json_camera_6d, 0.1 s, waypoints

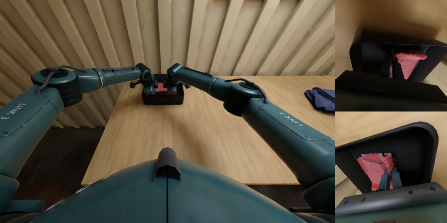R 9 -123 713, -13 28 95, -1 96 -29, 9. L -88 -120 712, 13 30 94, 0 -95 30, 8. Base. Head 0 48. Camera 1289, 0 -67 -74
{"right": {"position": [0.009, -0.123, 0.713], "rotation": [0.992, 0.048, 0.118, -0.012, 0.958, -0.286], "gripper": 0.009}, "left": {"position": [-0.088, -0.120, 0.712], "rotation": [-0.991, 0.036, 0.128, 0.005, -0.953, 0.304], "gripper": 0.008}, "base": [0.000, 0.000, 0.000], "head": [-0.002, 0.839]}

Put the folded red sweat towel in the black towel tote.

{"right": {"position": [0.012, -0.123, 0.714], "rotation": [0.992, 0.050, 0.113, -0.014, 0.955, -0.295], "gripper": 0.006}, "left": {"position": [-0.090, -0.121, 0.712], "rotation": [-0.992, 0.035, 0.124, 0.005, -0.951, 0.308], "gripper": 0.005}, "base": [0.000, 0.000, 0.000], "head": [-0.002, 0.831]}
